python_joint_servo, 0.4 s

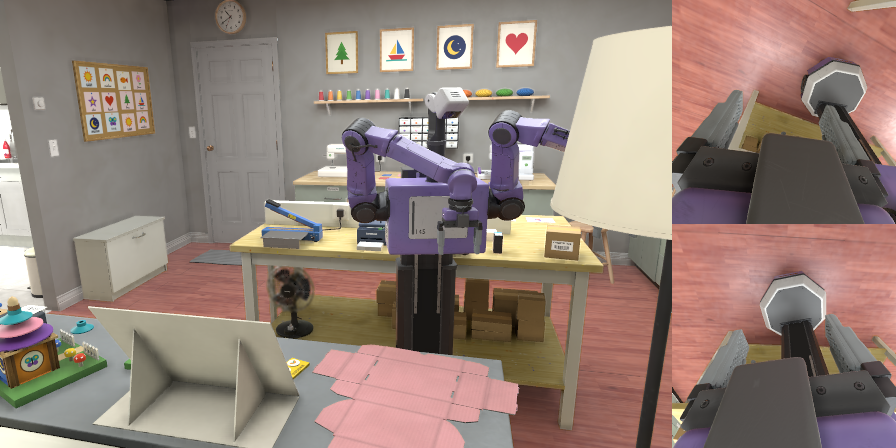R joints 152 8 57 109 -9 -77 88, 358 19 1031, 0 0 -100, 0 -100 0, 94. L joints 159 -16 -56 113 52 -83 -40, 344 476 1068, 0 0 -100, 0 -100 0, 94. Torso joints 691. Base. Camera 1737 -304 1465, -97 -3 -25, -2 100 -2
right.servo_j([2.660, 0.146, 0.996, 1.900, -0.152, -1.342, 1.538])
right.gripper.move(0.094)
left.servo_j([2.769, -0.274, -0.983, 1.971, 0.907, -1.449, -0.697])
left.gripper.move(0.094)
torso.move(0.691)
base.move(0.000, 0.000, 0.000)

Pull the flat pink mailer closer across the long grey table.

right.servo_j([2.660, 0.144, 0.996, 1.899, -0.151, -1.343, 1.539])
left.servo_j([2.770, -0.273, -0.985, 1.972, 0.906, -1.448, -0.700])
base.move(0.000, 0.000, -0.149)
